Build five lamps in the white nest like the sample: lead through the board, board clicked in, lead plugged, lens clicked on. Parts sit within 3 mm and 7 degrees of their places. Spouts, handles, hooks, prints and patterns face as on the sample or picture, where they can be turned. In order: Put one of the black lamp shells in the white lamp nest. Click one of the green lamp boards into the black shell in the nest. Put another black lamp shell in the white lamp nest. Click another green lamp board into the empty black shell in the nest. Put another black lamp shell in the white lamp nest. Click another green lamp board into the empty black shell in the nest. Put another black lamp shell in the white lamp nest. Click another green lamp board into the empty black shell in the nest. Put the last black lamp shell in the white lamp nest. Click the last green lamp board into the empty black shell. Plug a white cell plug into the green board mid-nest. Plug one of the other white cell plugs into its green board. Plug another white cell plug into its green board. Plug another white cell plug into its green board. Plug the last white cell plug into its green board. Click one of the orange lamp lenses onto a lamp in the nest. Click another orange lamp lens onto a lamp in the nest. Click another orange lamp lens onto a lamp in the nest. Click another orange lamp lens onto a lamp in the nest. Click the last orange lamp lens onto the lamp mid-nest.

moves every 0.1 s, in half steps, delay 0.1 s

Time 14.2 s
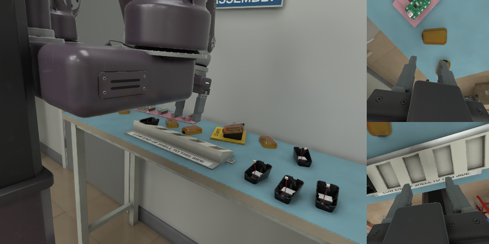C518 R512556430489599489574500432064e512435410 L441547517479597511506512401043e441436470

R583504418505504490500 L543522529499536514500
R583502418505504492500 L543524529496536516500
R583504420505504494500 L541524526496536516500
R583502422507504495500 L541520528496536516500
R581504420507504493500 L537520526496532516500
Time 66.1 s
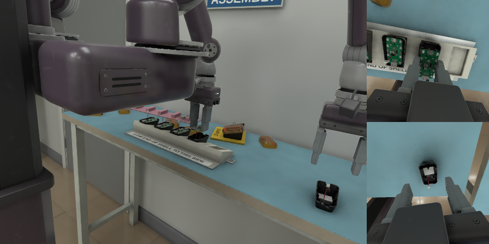C518 R589558367500600500588501452064e559438361 L519563426499600500579501438031e484446420

hold
L498500500
L498508498
L496516498
L496520498
L496520498
L496516500
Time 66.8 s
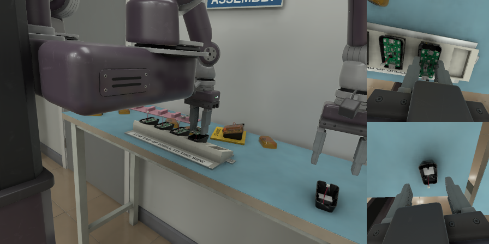C518 R589558367500600500588501452064e559437361 L519566426499600500579501438031e485448420

L496512500
L498506500
hold
hold
L498500500500500498510
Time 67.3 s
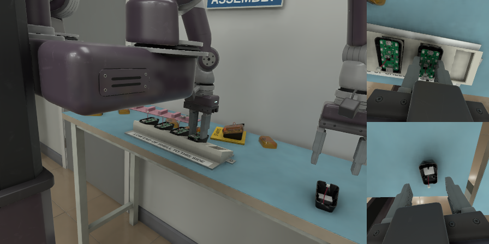C518 R589557367500600500588500452064e559437361 L519569426499600500579501438031e486450420

L498500500500500498507
L498500500500500500500
hold
L500496504
L505488511
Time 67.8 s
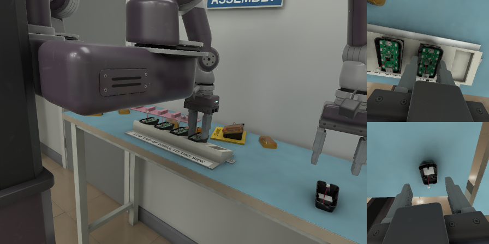C518 R589558367500600500588501452064e559438361 L519569426500600500579501438038e485450420

R498504500 L510484517
R498516500500502500500 L510488519
R498534498500504500500 L506494515500500500462
R498552498500506500500 L503496508
R498558498
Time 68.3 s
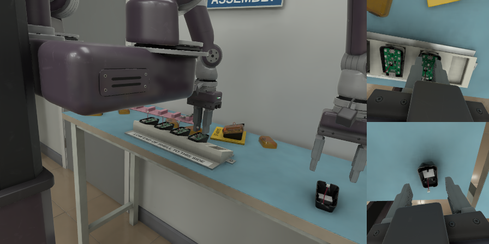C518 R589563366499600500587501450064e560441361 L521566430500600500579500438007e485449422

R498554498500502498500
R496540498 L494502497
R496526500 L491506493
R496512500 L491512491
L494518495
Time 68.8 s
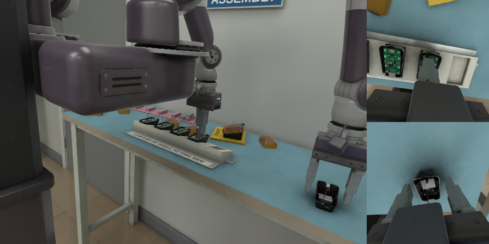C518 R589575366500600500586501449064e565452362 L520568429500600500579500438000e486450422

R498498500500500500473 L498520498
L498524500
L498526500
hold
R502500502500500500491
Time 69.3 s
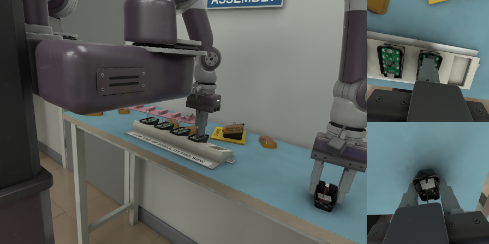C518 R588575366500600501586501449042e565452362 L520569429500600500579500438000e486451422

hold
hold
hold
hold
R500488500 L498510500
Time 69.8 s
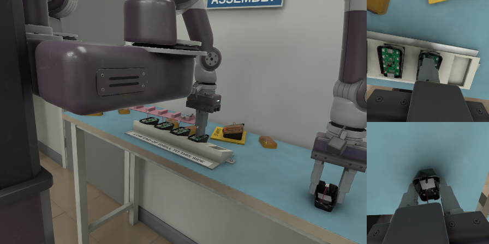C518 R588575366500600501586501449042e565452362 L520569429499600500579500438000e486451422

R500472500 L498490500
R500446502 L501456506
R494426503 L504426517500496496540
R476424520498502500500 L493434544497478494540
R460438540498504502500 L482460573493458491533
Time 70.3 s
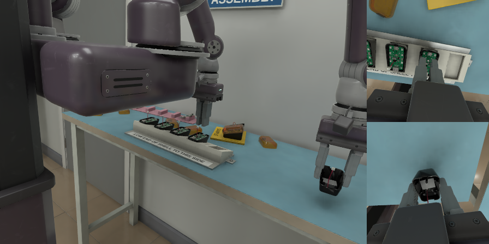C518 R587561368500600500586500448042e559440363 L521558433502600499582498444039e482443424

R446464559496504504500 L478486592493446491500
R437488568495504506500 L477502600493442491500
R432500569497504506500 L477510600491440491500
R434502570497504506500 L476508596489440493500
R432502569497504506500 L476506596487440493500
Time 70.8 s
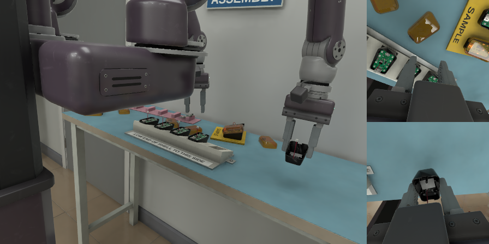C518 R574557383497600497584501446042e552435373 L516557456510599494599489488043e476442438

R430504569496504504500 L476506596485442492500
R432504569496504504500 L476508596483442490500
R432502571496504504500 L476508596481442490500
R432502571496506504500 L476508598479442494500
R432504569496506504500 L478506598478442496500
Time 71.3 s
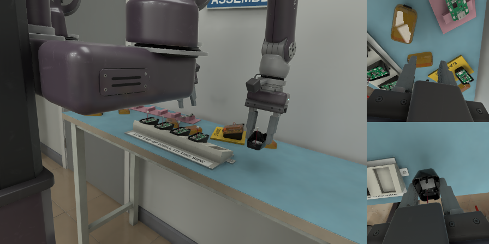C518 R556558402494599492582500442042e543435389 L510559481523596487589485543043e468448456

R437504568496504504500 L478506594478444496500
R441502562498504504500 L478506590478446496500
R450502551498504504500 L480506578482454498500
R462502538 L484504561486464499500
R473502527500502502500 L489502543488474499500
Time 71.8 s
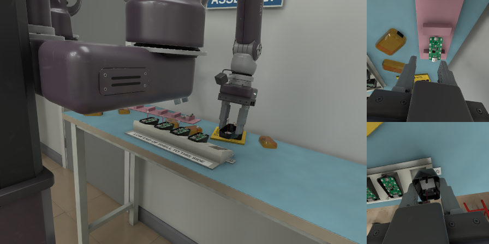C518 R541559418492599488579499439042e532437402 L505561505533593481559496581043e460460471

R482500516500502502500 L493500527492484499500
R491500507 L497498512498492500500
hold
L500498498
L500498498500500500500
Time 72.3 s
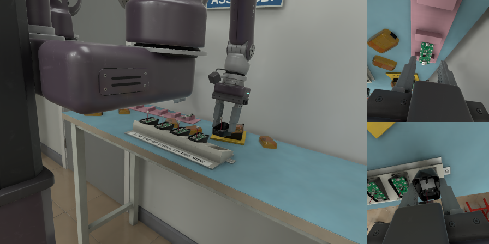C518 R538559421491599488579500438042e529438405 L504562511535591480550500587043e458464475

hold
hold
hold
hold
L500498496
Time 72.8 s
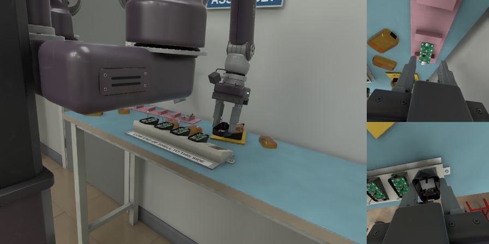C518 R538559421490599488579500439042e529438405 L504562511535591480550500587043e458464475

R502500496 L502498496
L502498496
hold
hold
hold
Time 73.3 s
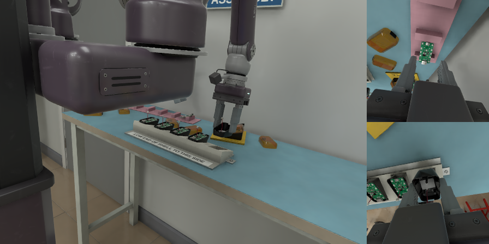C518 R538559421490599488579500439042e530438405 L505562510535591480550500587043e458464475

hold
R493510489504500498500
R488522483507500495500 L500500496
R486526480509502493500 L507516491502500502500
R488522483507502495500 L514534483
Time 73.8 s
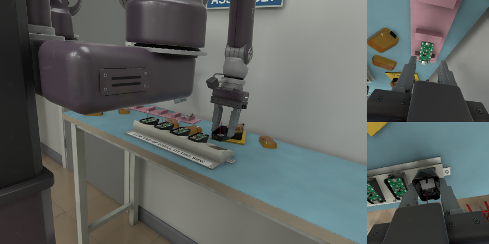C518 R537562419493599491579500438042e530439405 L505562510535591480550500587043e458464475

R491520487 L522554480
R493520489 L526562481502500502500
R493512491 L522552484
R493504489498500502500 L513534489
R495504493489500509500 L505514492
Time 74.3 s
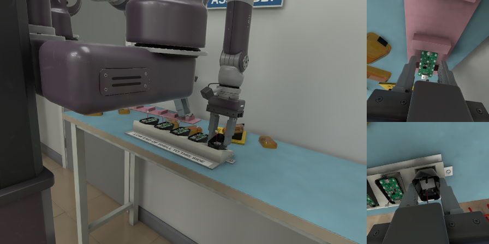C518 R535567416494600493578500438042e530443406 L510576506533592481550500587043e463475474

R495508493480500516500 L498502496500500498483
R496512496478500516500 L498498498
R496512496485500512500
hold
L500498498500500500493
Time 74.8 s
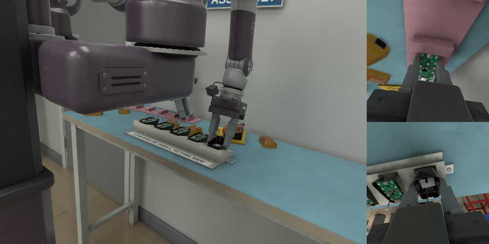C518 R535569416483596479579500439042e532448409 L511577505534592481550500587030e463477474

R498506496498502502500 L500498500500500500504
hold
hold
hold
hold
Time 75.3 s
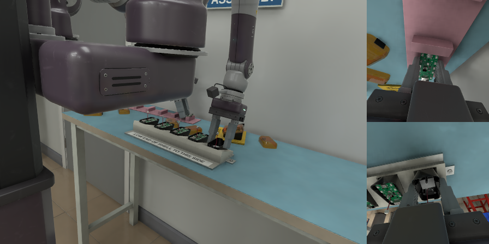C518 R535570416483596479578500438042e533449409 L511577506534592481550500587030e463477474

R496500496500500500511 L498484498
L498466498
R498494498 L498438496
R502484502 L501418490502504500500
R504470502 L512422465508518501500
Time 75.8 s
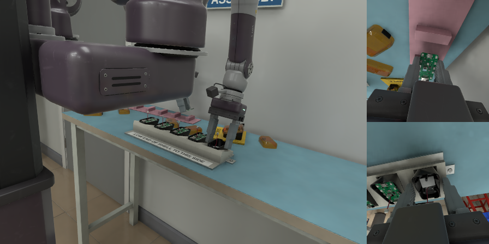C518 R534569416483596478579500438053e533449409 L511568506534592481550499587030e463470473

R504458500 L523442436516534502500
R508444497 L531466417520546504500
R515438492502500498465 L532484409520550504500
R528448479504500496500 L532494407520552502500
R544466468507500495500 L532496409520552502500
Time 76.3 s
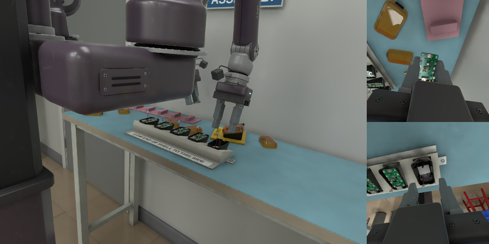C518 R537556415484597480578500438026e531439404 L517558487526595485577489563030e469453462

R554484461509500493500 L532496409518552504500
R559494458509500493500 L534496407517552506500
R559498458509500493500 L532496409515552506500
R561498458509500491500 L532496409514554505500
R559498458509498491500 L529494411514552505500
